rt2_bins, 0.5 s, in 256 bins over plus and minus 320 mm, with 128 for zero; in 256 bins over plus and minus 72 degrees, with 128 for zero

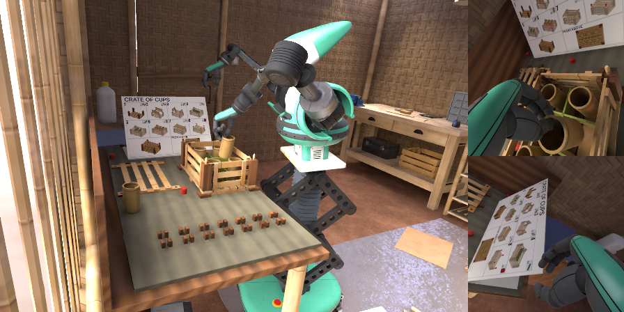R 389 -423 333, 0 0 -100, 100 1 0, 24, tips 15 27 124, 24 67 125, 6 66 126, -10 40 66, -21 39 60. L 362 -1 182, 2 0 -100, -88 47 -2, 0, tips 16 -43 124, 22 -55 122, 5 -54 126, -10 -40 66, -21 -39 59. Base. Camera 507 1180 512, -15 -93 -32, -99 14 8

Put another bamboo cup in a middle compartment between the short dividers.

0 128 128 128 128 128 128 192 128 128 128 128 128 128 128 128 128 128 128 128 128 128 128 128 128 125 130 130 128 255 128 128 128 128 128 128 128 128 128 128 128 128 128 128 128 128 128 128
